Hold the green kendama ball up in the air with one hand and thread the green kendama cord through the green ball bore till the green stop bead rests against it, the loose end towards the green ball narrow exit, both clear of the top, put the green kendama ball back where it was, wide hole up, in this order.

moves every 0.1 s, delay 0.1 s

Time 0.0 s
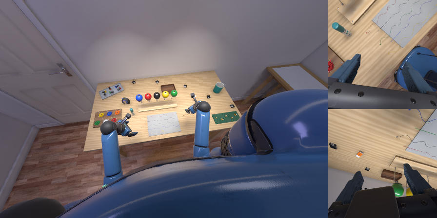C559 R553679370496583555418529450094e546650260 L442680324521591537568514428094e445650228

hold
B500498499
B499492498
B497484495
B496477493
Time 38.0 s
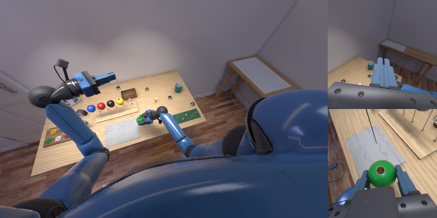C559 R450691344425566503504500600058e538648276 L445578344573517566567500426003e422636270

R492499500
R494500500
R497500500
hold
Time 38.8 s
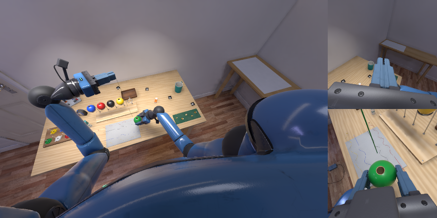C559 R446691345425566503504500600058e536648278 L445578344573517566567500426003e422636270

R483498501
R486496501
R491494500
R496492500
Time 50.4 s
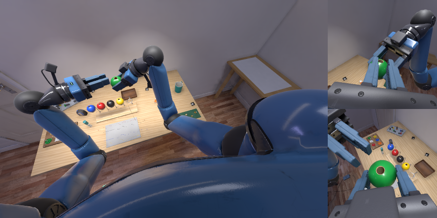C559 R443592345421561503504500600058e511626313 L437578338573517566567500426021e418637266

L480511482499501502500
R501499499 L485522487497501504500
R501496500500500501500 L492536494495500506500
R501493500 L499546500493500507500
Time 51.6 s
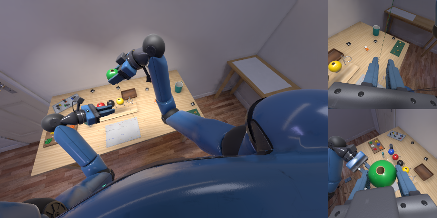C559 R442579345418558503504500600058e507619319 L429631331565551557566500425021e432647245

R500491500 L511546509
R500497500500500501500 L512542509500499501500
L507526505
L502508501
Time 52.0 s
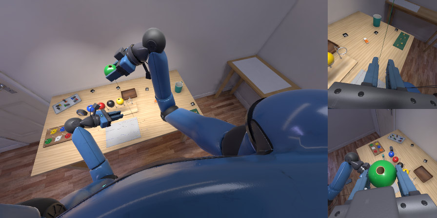C559 R442576345417556503504500600058e507618320 L433649334564553556566500425021e437648240

hold
hold
hold
hold
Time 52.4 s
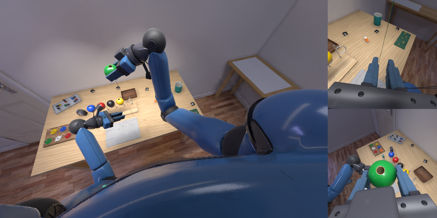C559 R442576345417556503504500600058e507618320 L433651335563553557567500426021e438649239

hold
R500499499
L500500500
L502503502
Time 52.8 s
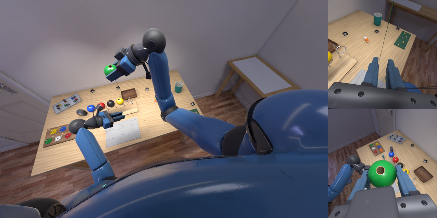C559 R442576345417556503504500600058e507618320 L433651335563553557567500426021e438649239

L504508503
L506513505
L507516507
L508519508
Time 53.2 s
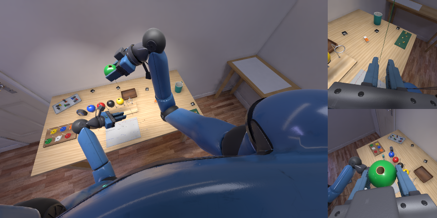C559 R442576345417556503504500600058e507618320 L435654336563553557567500426021e438649239

L509521508
L510521508
L510521508
L509521508
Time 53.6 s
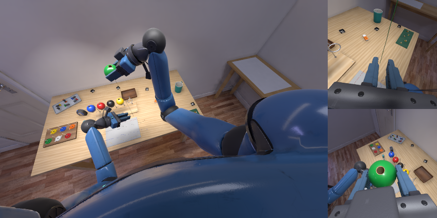C559 R442576345417556503504500600058e507618320 L439665341563553557567500425021e440649238

L509521508
L508519508
L507517507
L506513506
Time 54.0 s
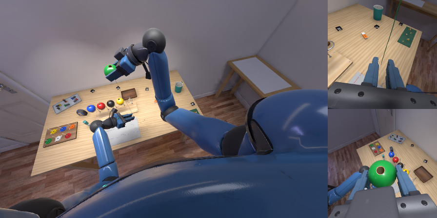C559 R442576345417556503504500600058e507618320 L443674345563553557567500426021e440649239

L504509504
L502504501
hold
hold
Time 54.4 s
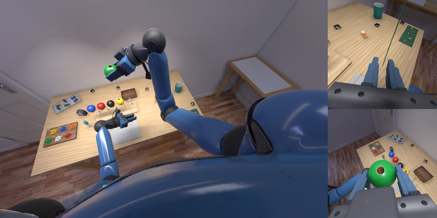C559 R442576345417556503504500600058e507618320 L445677346563553557567500426021e440649239

L500500500500501500500
hold
hold
L500499499500500500480
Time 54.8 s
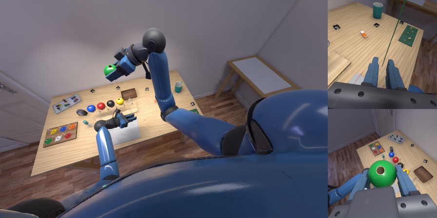C559 R442576345417556503504500600058e507618320 L445677346564553556566500425021e440649240

L500499499
hold
L500500500
hold
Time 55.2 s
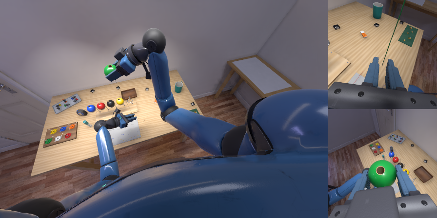C559 R442576345417556503504500600058e507618320 L445677346564553556566500425012e440649240

hold
hold
hold
L500502500
L501504499
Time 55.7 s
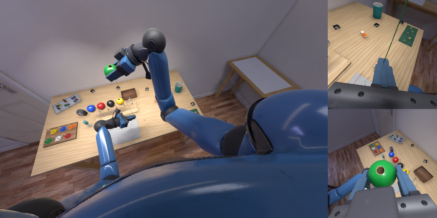C559 R442576345417556503504500600058e507618320 L445678346564553556566500425000e440649240

L502507499
L502510499
L501508500
L501505500
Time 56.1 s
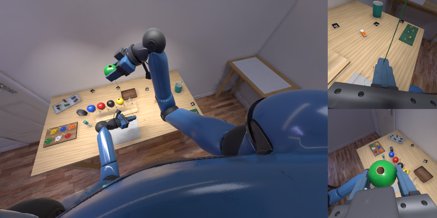C559 R442576345417556503504500600058e507618320 L445681346564553556566500425000e440649240

hold
hold
hold
R497498507500503500500 L497499507500499500500
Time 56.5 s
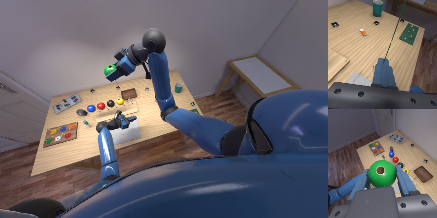C559 R442576345417556503504500600058e507618320 L445682346564553556566500425000e440649240

R494497516500506500500 L494497515500497500500
R490495524500509500500 L490494524500496501500
R487493531501511500500 L487492531500496501500
R486492536501513500500 L486490535500495500500
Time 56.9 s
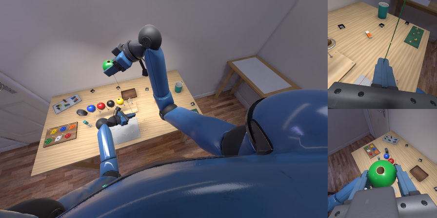C559 R438575353418556512514500599058e505616321 L442680354561553559569500428000e438648245

R486491538500514501500 L485490537500494500500
R485493538500515501500 L484491537500494500500
R485495538501515500500 L484493537500494500500
R486497538501515500500 L484495537500494500500
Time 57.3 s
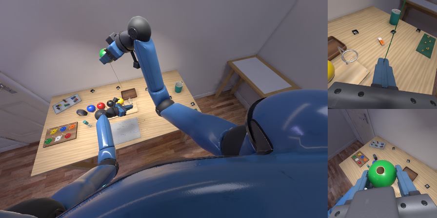C559 R432572370422556528535500594058e501610323 L435676370556553564575500434000e433644257

R486499537500515500500 L484496536500494501500
R487499534500513500500 L485497534500495501500
R489499530501512500500 L487497530500496500500
R492499523501509500500 L491498522500496500500
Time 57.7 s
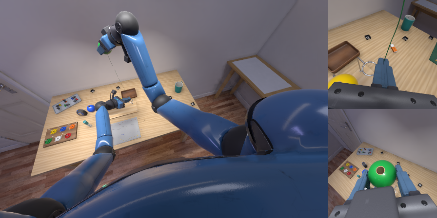C559 R425572387431557545555500584058e496603324 L427675388551553568580499440000e427635274

R495499515501506501500 L494498514
R498499506 L498498507
R500499501500501500500
hold
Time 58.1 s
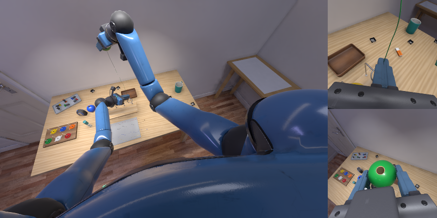C559 R423571391433556549559500580058e495601325 L426674392549553569582500442000e426633277

hold
L499500499500499500500
L499500500500499500524
L500500500
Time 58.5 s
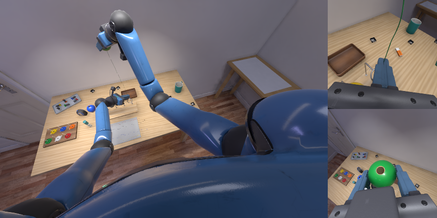C559 R423571391434556549559500580058e494601325 L426674392549553569582500443000e426633277

hold
hold
hold
hold
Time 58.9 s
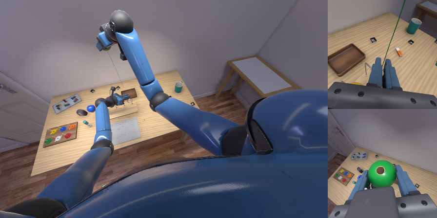C559 R423571391434556549559500580058e494601325 L426674392549553570582500443016e426633277

hold
hold
hold
hold
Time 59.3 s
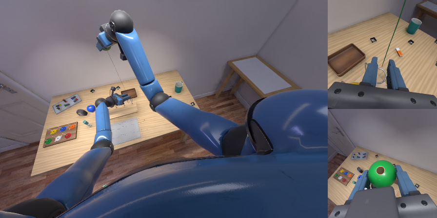C559 R423571391434556549559500580058e494601325 L426674392549553570582500443024e426633277

hold
hold
hold
hold
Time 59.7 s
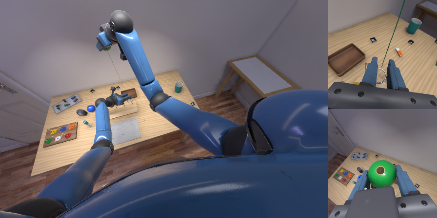C559 R423571391434556549559500580058e494601325 L426674392549553570582500443024e426633277

hold
L497499495
R500500499 L493498489
R500504499 L489497483
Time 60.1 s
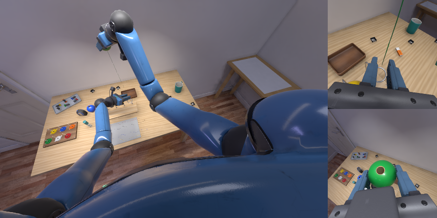C559 R423572391434556549559500580058e494601325 L425674390548553570582500443024e426634276

R500509499 L485495479
R500514499 L484493473501501499500
R500518499 L482489468503501498500
R500520500 L481485464503500498500
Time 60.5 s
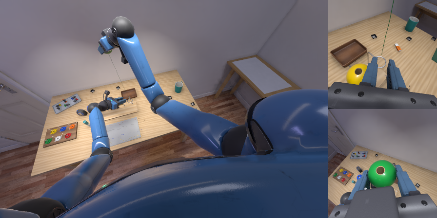C559 R423578391434556549559500580058e496605323 L417671378549551570582500443024e425639266

R501523500 L481483462503500497500
R501523499 L482483461504500497500
R500523499500501500500 L482483462504500497500
R500526500500504500500 L483483465504501497500
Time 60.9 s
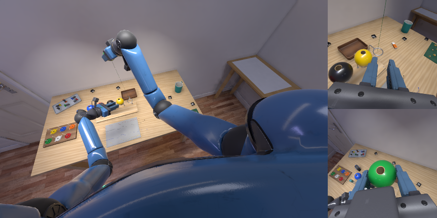C559 R423587391434556549560500580058e498610321 L410665363551546573582500443024e426643256

R501530500499506499500 L485485469503501498500
R501529500499506499500 L489489476502500498500
R501526500499506500500 L493493484502500498500
R501520500499505500500 L496496493
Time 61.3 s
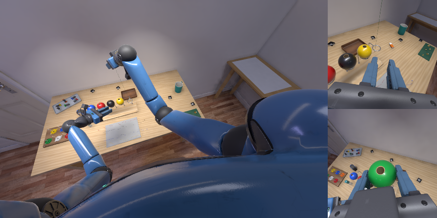C559 R423601392439558555567500574058e501618314 L404659350552541575582500443024e427646248

R500513500499503499500
hold
R500501500500501500500
hold
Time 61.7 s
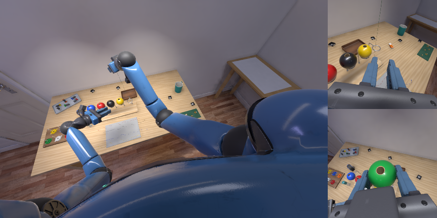C559 R423605392441559556569500572058e501620313 L403658349552541575582500443024e427646248

hold
hold
hold
hold
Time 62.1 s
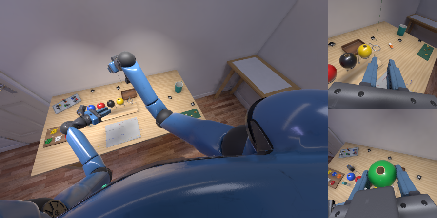C559 R423605392441558556569500572058e501620313 L403658349552541575582500443024e427646248

hold
hold
hold
hold
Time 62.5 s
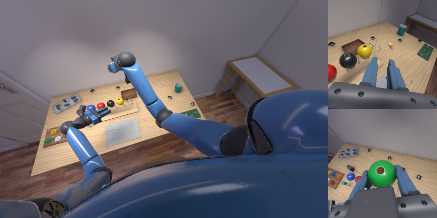C559 R423605392441558556569500572058e501620313 L403658349552541575582500443024e427646248

hold
hold
R501507500500501500500
R501515500500503500500
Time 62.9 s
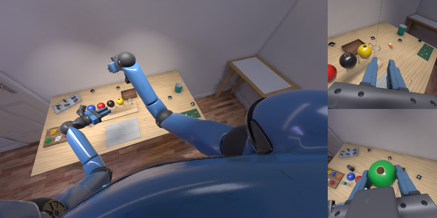C559 R423605392441558556570500572058e501620313 L403658349552541575582500443024e427646248

R500523500499505500500
R500529500499507499500
R500533499499508499500
R501536499499508499500
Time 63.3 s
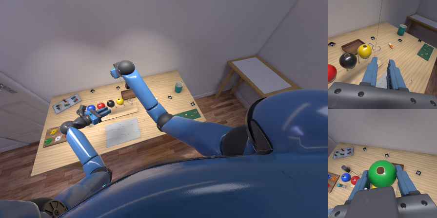C559 R423618392448560561577501564058e502625308 L403658349552541575582500443024e427646248

R501536500499508499500
R501536500499509499500
R501536500498509499500
R501536500498508499500
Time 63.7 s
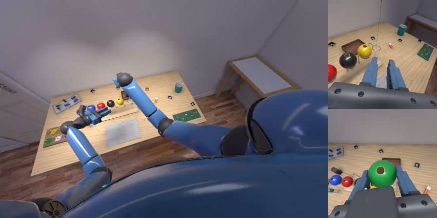C559 R424633392457562566584501555058e503628304 L403658349552541575582500443024e427646248

R501536499499508499500
R501537499499508499500
R501536499499509499500
R501535499499509499500
